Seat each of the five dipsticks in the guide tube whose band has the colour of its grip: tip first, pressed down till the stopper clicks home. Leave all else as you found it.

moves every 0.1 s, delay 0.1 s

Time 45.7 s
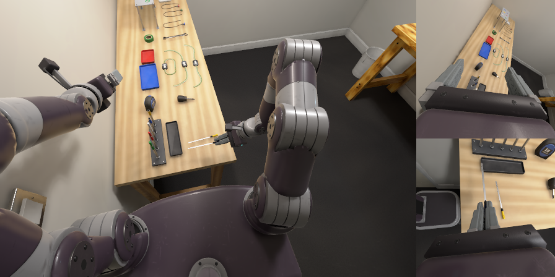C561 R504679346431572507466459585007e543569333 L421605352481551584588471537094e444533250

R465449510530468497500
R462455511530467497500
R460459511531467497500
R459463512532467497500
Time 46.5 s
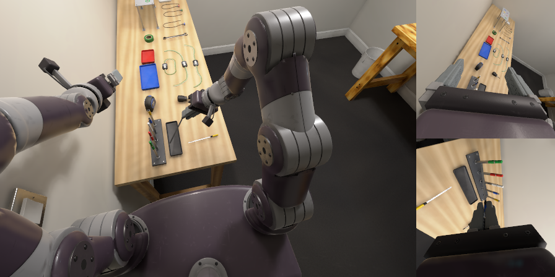C561 R470647356433573508428437470007e522549314 L421605352481551584588471537094e445533250

R455478512532466497500
R456482512532467497500
R456485512532467497500
R460489510529470498500
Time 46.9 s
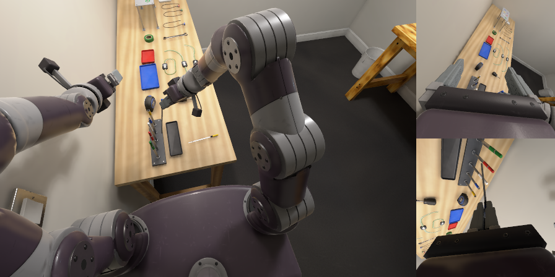C561 R452640361432573509454468417007e514550312 L421605351481551584588471537094e445533250

R466493508526474498500
R473496507521479498500
R479499505516484499500
R485501503510490500500
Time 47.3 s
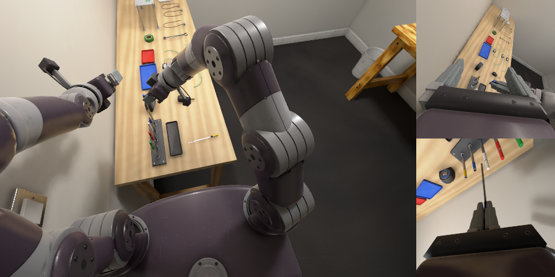C561 R439638364431572510483497402007e508553314 L421605351481551584588471537094e445533250

R491502501505496500500
R496501500
hold
hold
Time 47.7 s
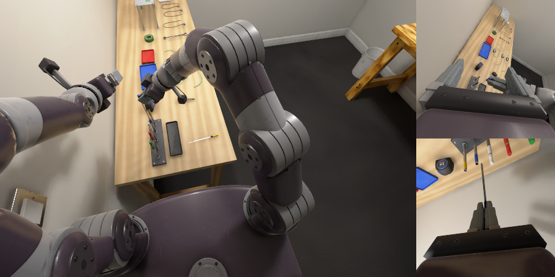C561 R436639365431572510487501401007e507555314 L421605351481551584588471537094e445533250

hold
hold
hold
R502500499
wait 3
